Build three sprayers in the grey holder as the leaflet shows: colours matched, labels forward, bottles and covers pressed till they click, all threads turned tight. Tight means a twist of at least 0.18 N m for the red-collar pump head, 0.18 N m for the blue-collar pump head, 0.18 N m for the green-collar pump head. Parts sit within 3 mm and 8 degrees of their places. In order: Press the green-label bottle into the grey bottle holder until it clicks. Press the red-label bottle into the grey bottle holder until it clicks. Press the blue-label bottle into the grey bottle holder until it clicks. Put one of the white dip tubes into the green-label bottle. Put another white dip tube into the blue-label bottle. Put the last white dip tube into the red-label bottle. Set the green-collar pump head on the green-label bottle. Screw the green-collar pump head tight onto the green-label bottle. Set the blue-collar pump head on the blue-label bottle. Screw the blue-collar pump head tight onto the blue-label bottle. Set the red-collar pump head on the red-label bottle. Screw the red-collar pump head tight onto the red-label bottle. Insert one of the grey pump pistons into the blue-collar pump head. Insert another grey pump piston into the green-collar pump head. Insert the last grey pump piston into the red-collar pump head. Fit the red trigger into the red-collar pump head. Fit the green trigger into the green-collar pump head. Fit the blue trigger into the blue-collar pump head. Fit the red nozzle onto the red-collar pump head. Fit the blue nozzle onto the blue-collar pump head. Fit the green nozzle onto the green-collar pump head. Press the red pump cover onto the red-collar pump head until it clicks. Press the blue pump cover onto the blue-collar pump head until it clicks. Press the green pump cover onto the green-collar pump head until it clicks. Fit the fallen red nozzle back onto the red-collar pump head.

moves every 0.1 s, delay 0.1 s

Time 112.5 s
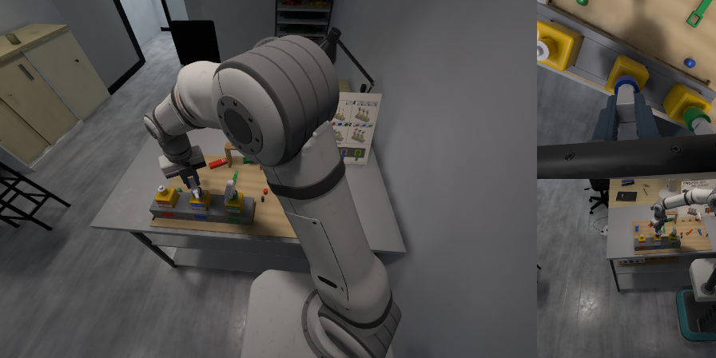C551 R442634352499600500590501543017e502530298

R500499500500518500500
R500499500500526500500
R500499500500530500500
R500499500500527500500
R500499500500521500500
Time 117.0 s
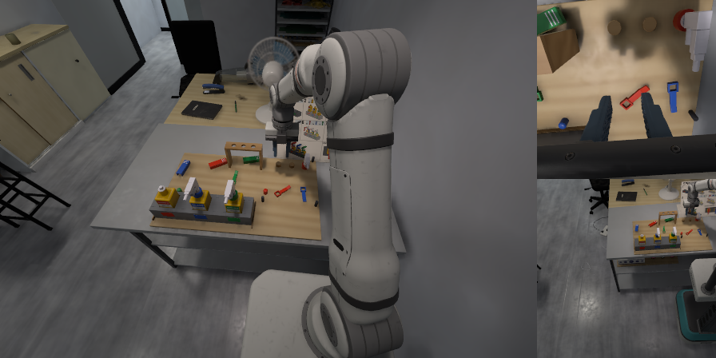C551 R520644395501600494600498490033e533536323

R554519530504499501500
R547520525504500500500
R530519517503500500500
R514516508
R503510502
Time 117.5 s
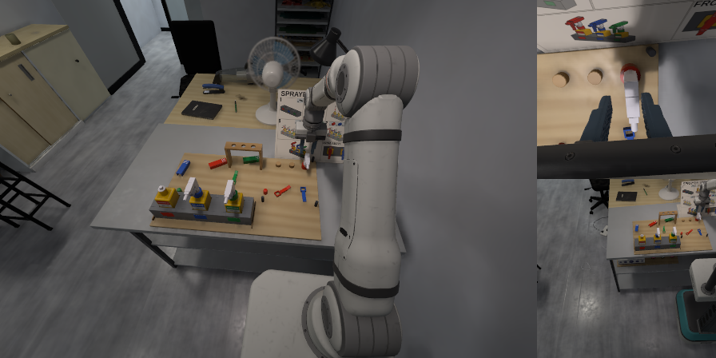C551 R542654407500600499600500491033e542543331

hold
R500500500
hold
R500501500
R500508499
R500516499500501500500
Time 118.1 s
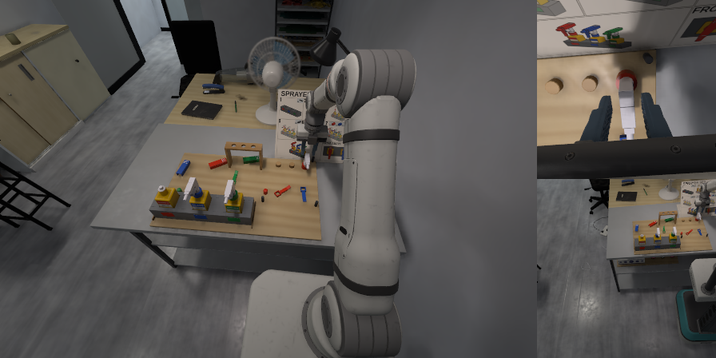C551 R543656408500600500600500491033e542544332

R499519500
R500517500
R500511500501500500500
hold
hold
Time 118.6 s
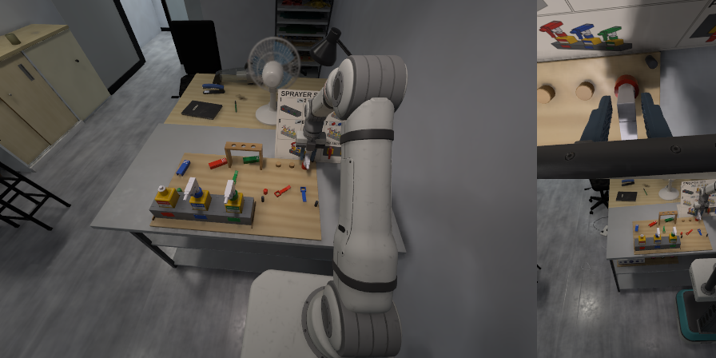C551 R543664408500600500600500490033e542547335

R500499500500500500467
hold
hold
hold
hold
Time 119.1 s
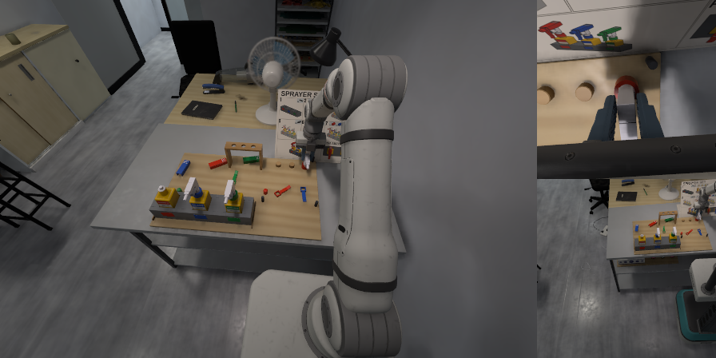C551 R543663408500600500600500490018e542547335

hold
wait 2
R500495499
R500490499
R500486500
R499486500
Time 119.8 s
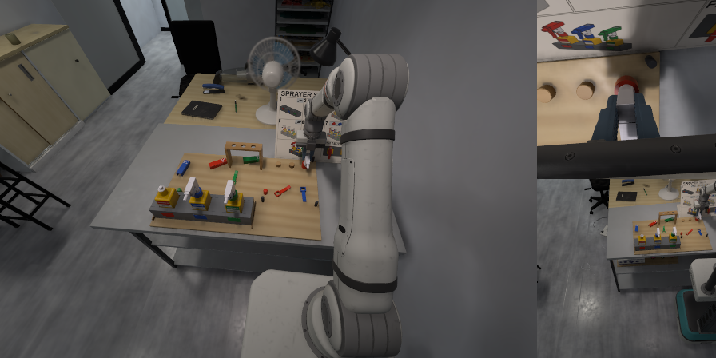C551 R543661408500600500600500490017e542545334

R497487499
R494487498499500500500
R488488495498499500500
R481489493498499500500
R468488488496498500500
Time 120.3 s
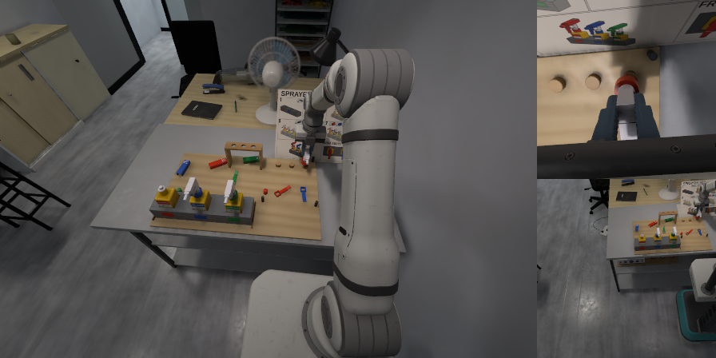C551 R539655406500600499600500491017e540542331

R456485484495498500500
R445484480494497500500
R439484477494497500500
R436484476494497500500
R436484476494497500500
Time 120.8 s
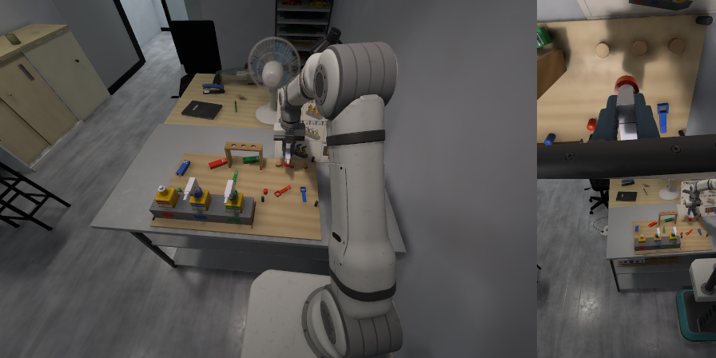C551 R514647397501599490600499496017e527539326

R436483477495497501500
R436483478495497501500
R436483478496497501500
R437484477496497500500
R437484476497497501500
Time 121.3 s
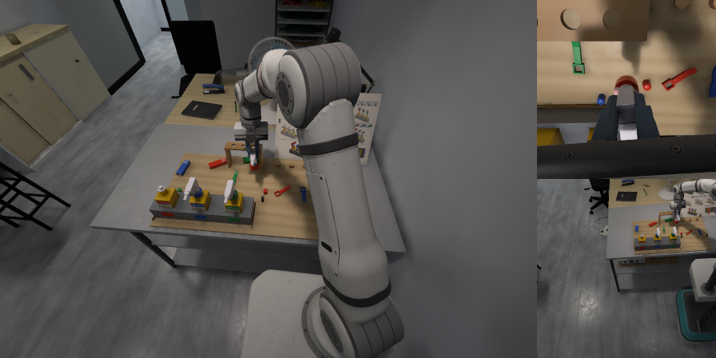C551 R481639386501598482600499501017e513539321

R437484475497497501500
R437484474497497501500
R437484474498497501500
R437484475499497501500
R437484476500497501500
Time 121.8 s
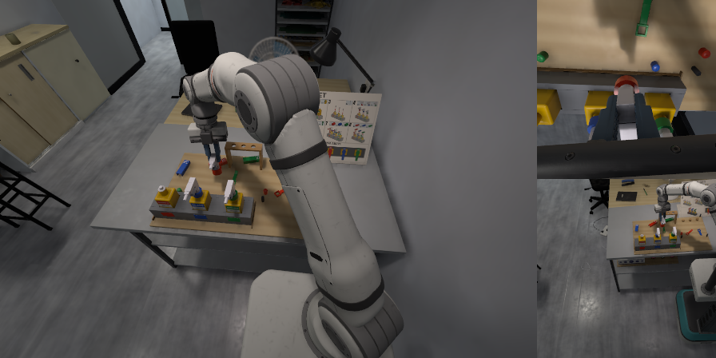C551 R449630374502597478600500507017e499543316

R437484476500497502500
R438484475501498503500
R443487476501499504500
R451493478501499503500
R468503486
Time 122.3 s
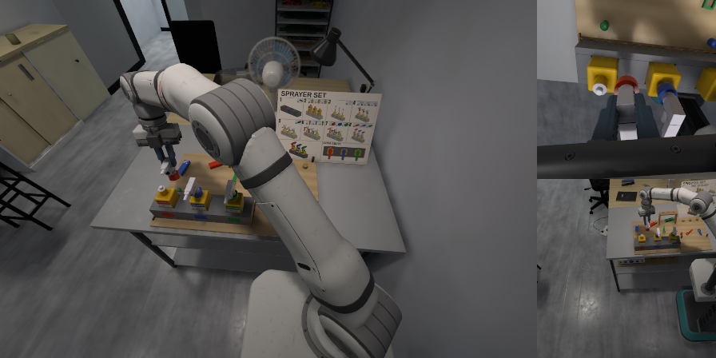C551 R418623362499598479599503511017e485549312

R485510493500499501500
R497509499
R500503500500500501500
hold
hold
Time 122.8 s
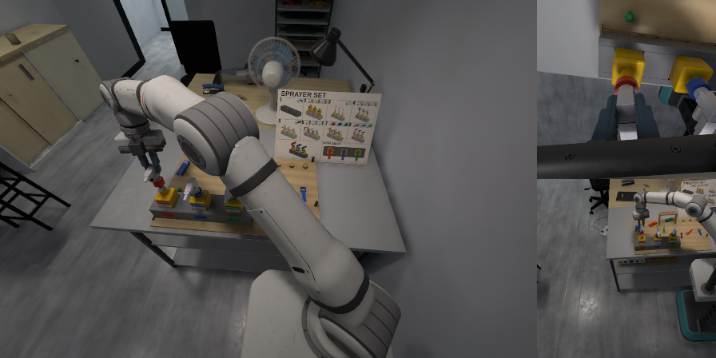C551 R412626359498598479599505512017e483551312

R500507499500500498500
R500513499500499496500
R499514498500499496500
R500508499
R501504497
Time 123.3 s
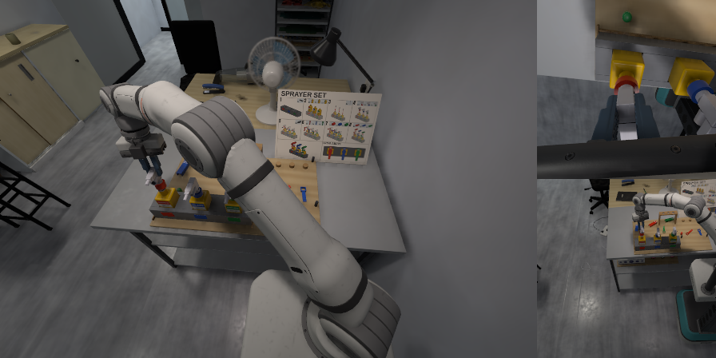C551 R412630358502598479599500512017e481554313

R501502497
R500501496
R500501497501500500500
R501501496504500500500
R501501494508500501500
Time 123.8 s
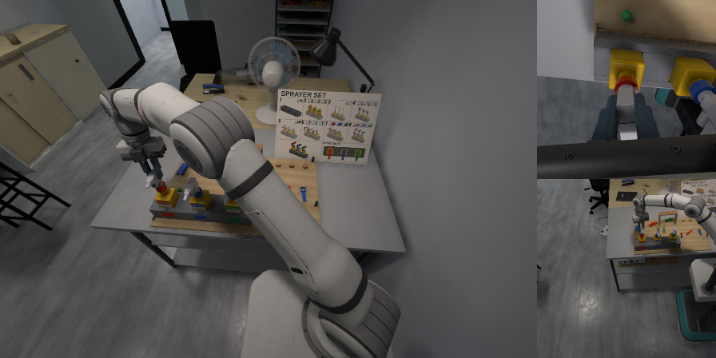C551 R412631357502598481599501512017e481552311

R501500494512500502500
R501501494513500502500
R501503496509500501500
R500505498505500500500
hold
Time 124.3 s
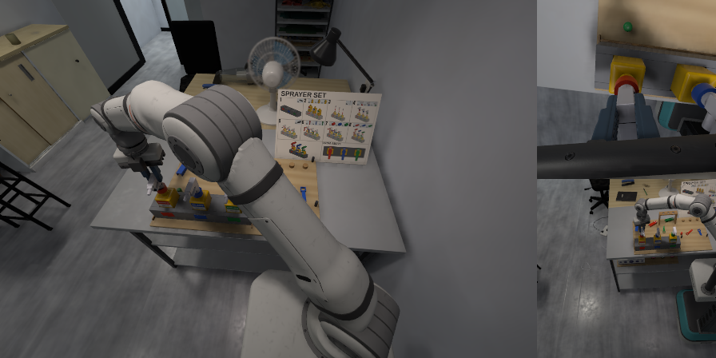C551 R412632355499600499599501512017e484545304

hold
hold
R501501500500507500500
R501500500500516500500
R501500500500528500500
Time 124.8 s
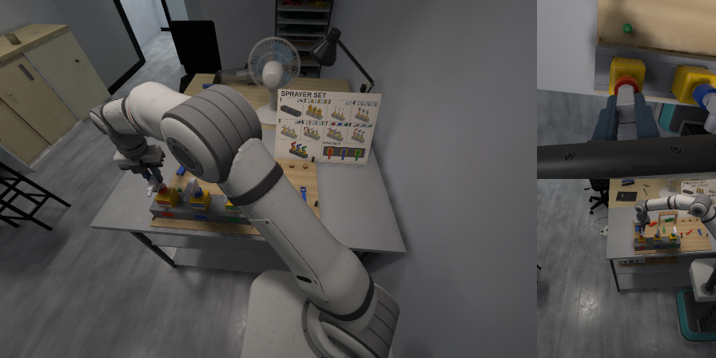C551 R412633355499600500600501506017e484545304

R501500500500538500500
R501500500500546500500
R501500500500550500500
R501500500500552500500
R501500500500552500500
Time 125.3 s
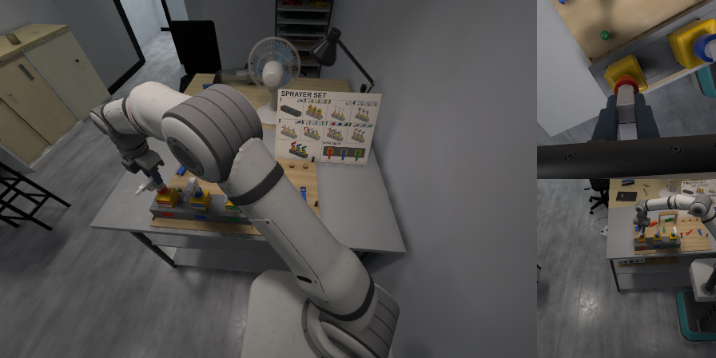C551 R412633355499600500579500438017e484544304

R500500500500548500500
R500500501500543500500
R500500501500532500500
R501500501500521500500
R500500501500510500500
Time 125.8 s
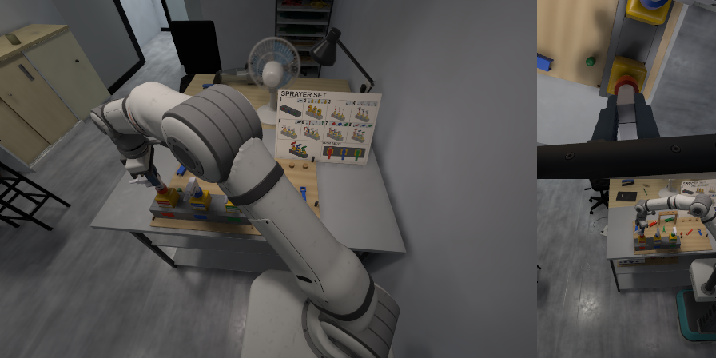C551 R412633355499600500518500402017e484544304

R500500501500504500500
hold
hold
R500500501500499500511
hold
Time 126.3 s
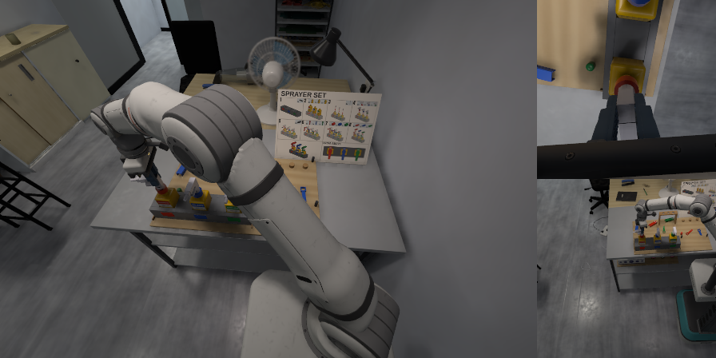C551 R412633355499600500512500401017e484545304

hold
hold
R503499500
R518494502
R532489501500499500472
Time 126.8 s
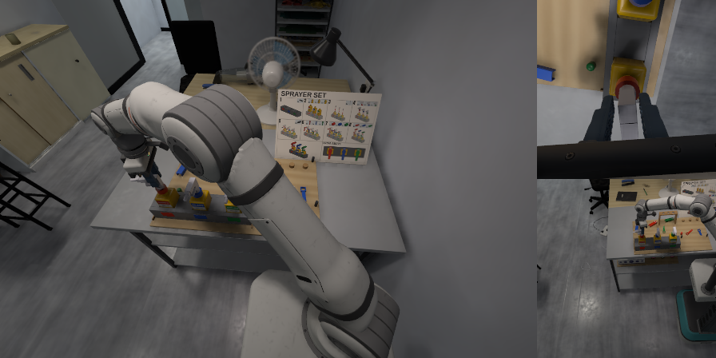C551 R413633355499600500513500401028e486543303

R529490488500495500500
R512496473500489500500
R487500468500485500500
R471500474500485500500
R461500489500485500500
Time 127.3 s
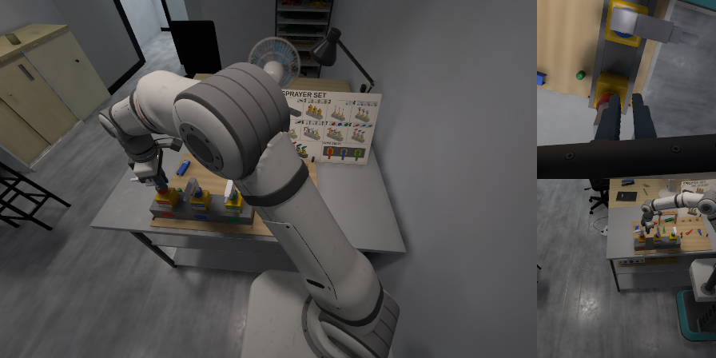C551 R418630346499600500528500404004e489537297

R459501502500485500500
R464500519500485500500
R473500530500485500500
R489500539500486500500
R504500541500486500500
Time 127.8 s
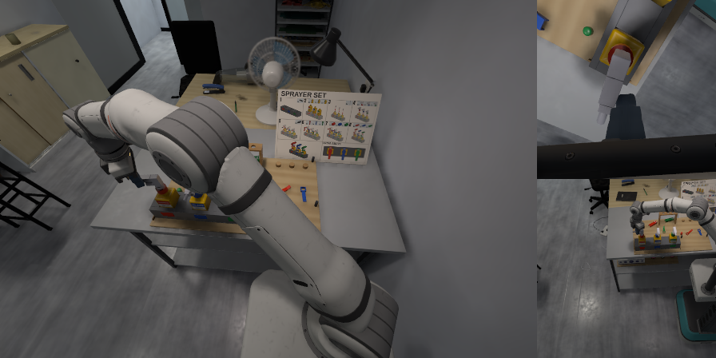C551 R402630353500600500552500415000e477551305

R520500536500485501500
R531501526500485501500
R539500510501485500500
R541500496501485500500
R535499479500485500500
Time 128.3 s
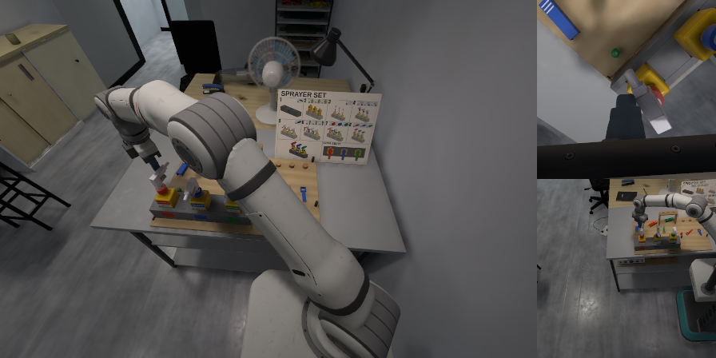C551 R415630365499600500572501431000e486546308

R526500468500485500500
R510500461500485499500
R495500459500485499500
R478500465500486500500
R467500475500486500500
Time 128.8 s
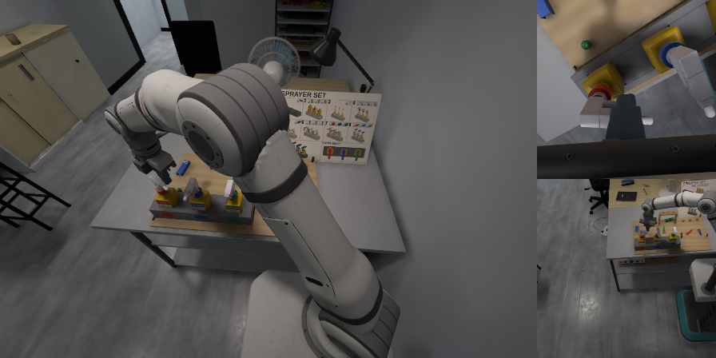C551 R421630348499600500588501453000e490537298

R460500491500485500500
R459501506500485500500
R466501522500485500500
R476501533500485500500
R492501540500485500500
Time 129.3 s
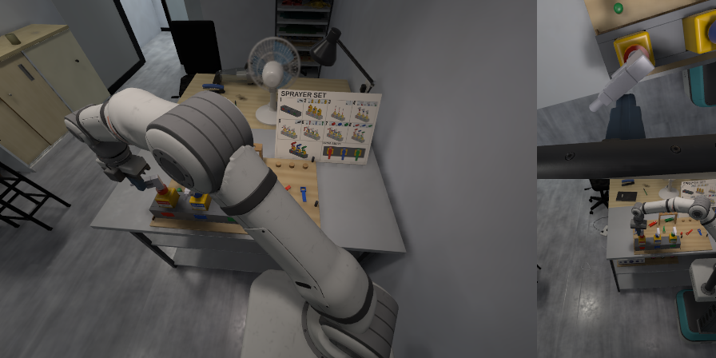C551 R403630350500600500597500477000e478549303

R507500540500486500500
R523500534500486501500
R534500523500485501500
R541500507500485500500
R540499492500485500500
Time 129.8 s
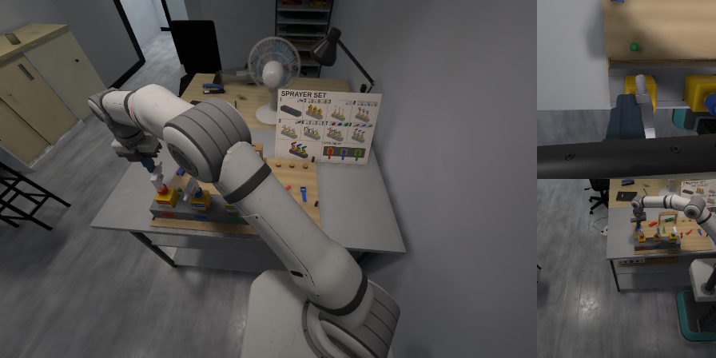C551 R411631365499600500600501503000e484548309

R533500477500485500500
R522500466500485500500
R506500460501485499500
R494498461500487499500
R493491476500491500500
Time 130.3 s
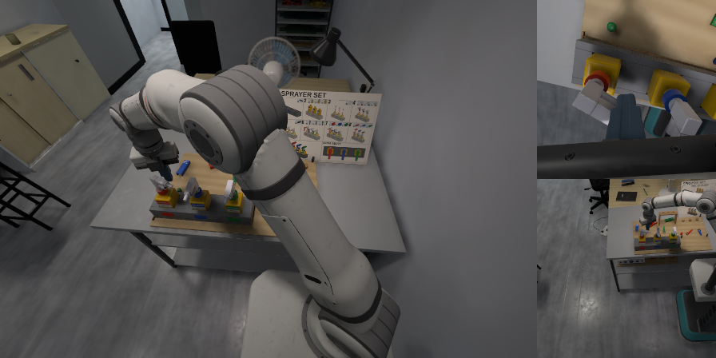C551 R422631352499600501596501529000e491537299

R496484493500496500533
R490483510500496500500
R480489518499494500500
R477496519499493499500
R482498514500494500500
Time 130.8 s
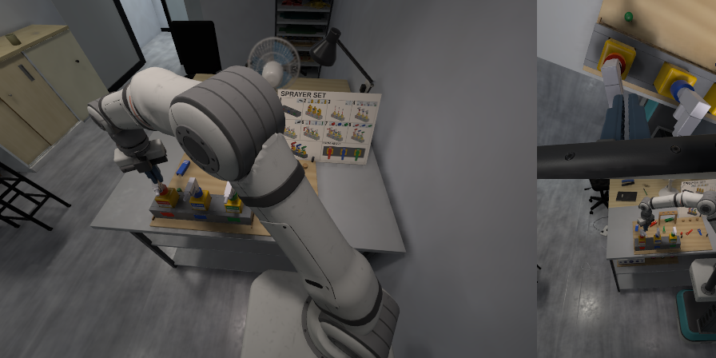C551 R416625352499600500592501540014e488540301

R490499507
hold
hold
hold
R500509500
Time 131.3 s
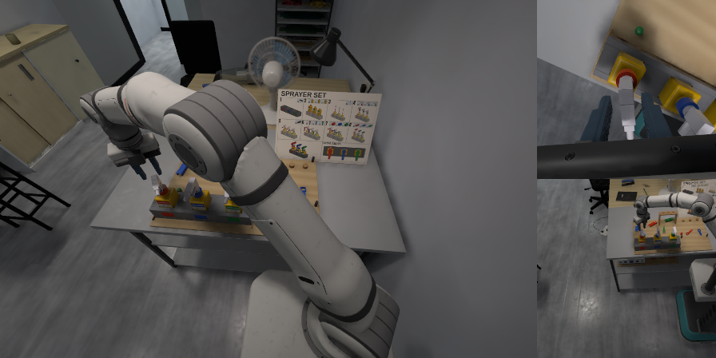C551 R412625355499600500590501543033e486543302

R500518500
R500523500
R500520500
R501512499
R500504500
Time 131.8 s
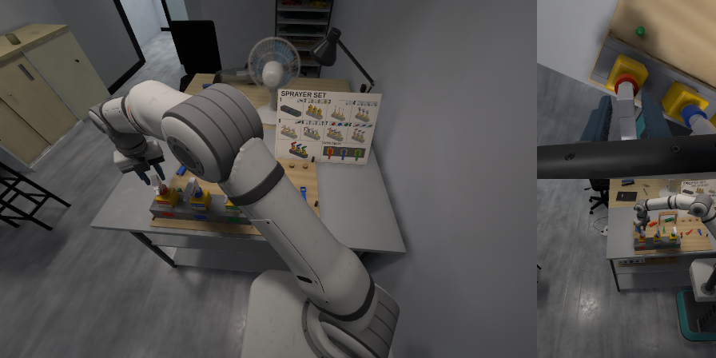C551 R412634355499600500590501543033e484545304

hold
R500500500500500499467
hold
R500500500500500500500
hold
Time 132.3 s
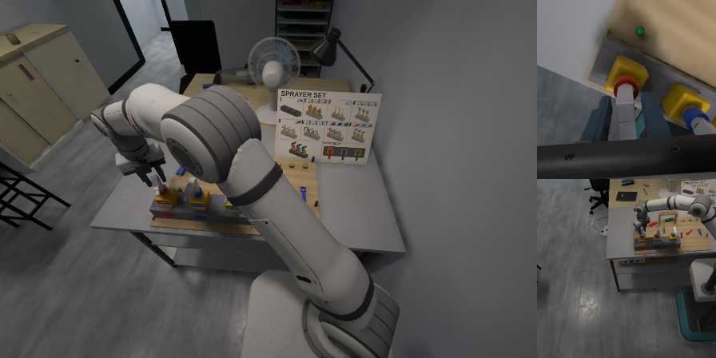C551 R412634355500600500590500543025e484545304

hold
hold
hold
hold
R500499500500509500500
R500499500500518500500
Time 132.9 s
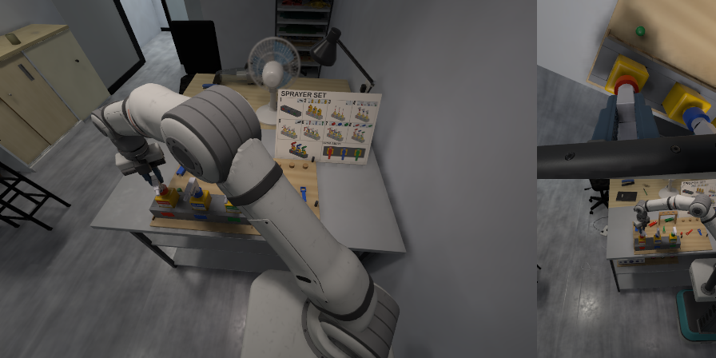C551 R412634355500600500592500540017e484545304

R500499500500526500500
R500499500500530500500
R500499500500527500500
R500499500500520500500
R500499500500514500500
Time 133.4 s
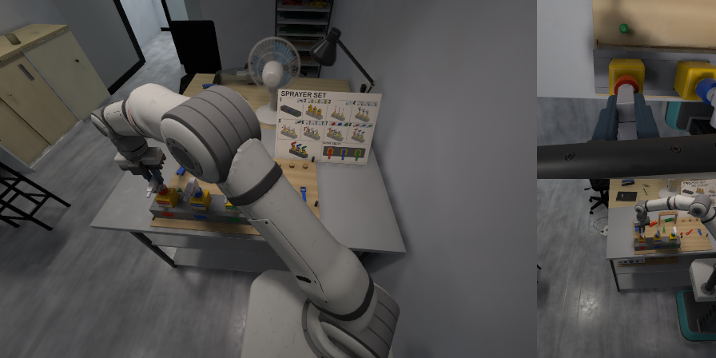C551 R412634355500600500600500498017e484545304

R500499500500510500500
hold
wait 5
R500498500
hold
hold
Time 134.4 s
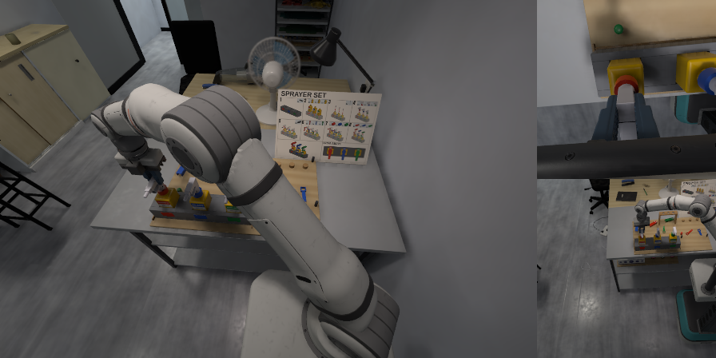C551 R412634355500600500600500490017e484545304

R500498500500502500513
hold
hold
hold
hold
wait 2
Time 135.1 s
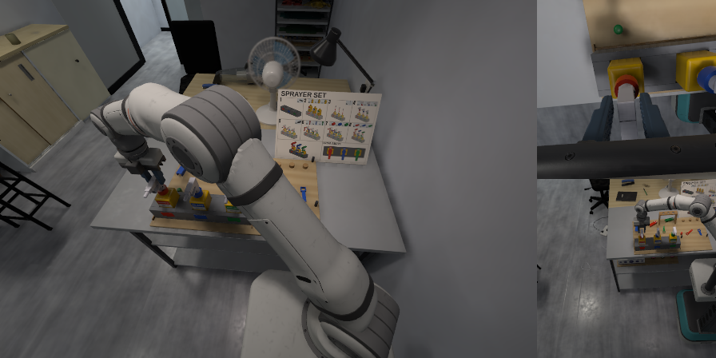C551 R412634355500600500599500488030e484545304

hold
hold
hold
R500501500
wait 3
R501493500
R501487500
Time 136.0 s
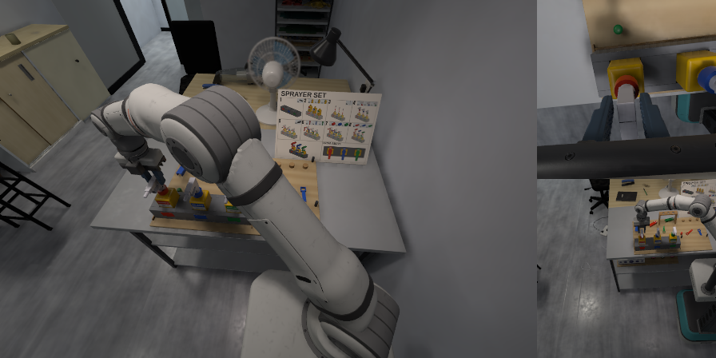C551 R412633355500600500599500488030e484545304

R500483500
R501483500
R506484503500503500500
R513485506500507501500
R526491512501513501500
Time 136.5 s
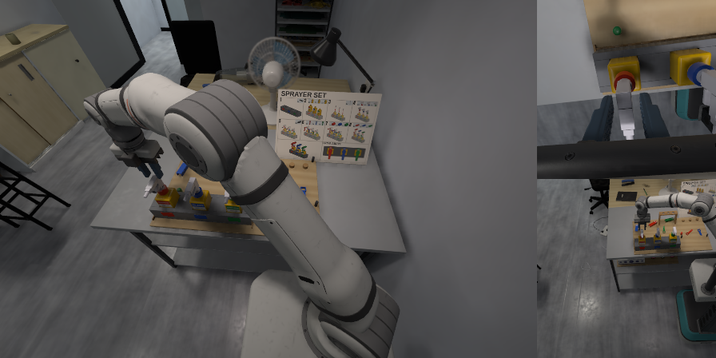C551 R415625356499600500599501484030e487542303

R538499516501519501496
R552508518500526501500
R560516516500530501495
R564522512499532500500
R564526507498531499500
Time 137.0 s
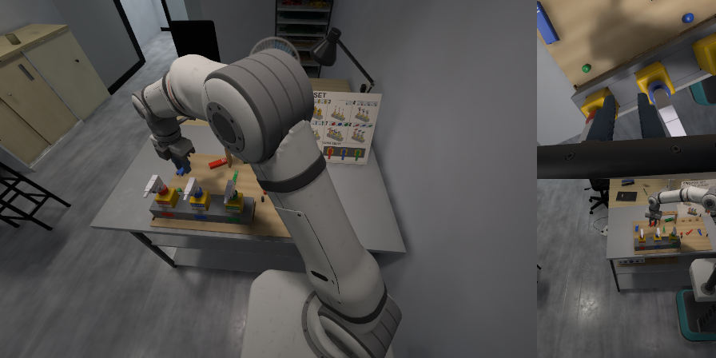C551 R440630364498600501582502443025e501533303

R565527503498531498500
R565527501498531498500
R564528499498532498500
R563530499499533499497
R561533499500534499500
